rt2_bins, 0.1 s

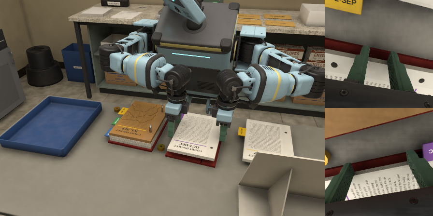R 505 23 40, -1 -4 -100, -100 1 1, 81. L 496 203 40, 0 3 -100, 100 -1 0, 29. Base. Camera 1283 238 632, -80 -27 -53, -32 95 -1

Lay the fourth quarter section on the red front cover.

0 128 128 123 128 128 128 67 128 128 123 128 128 128 187 128 128 128
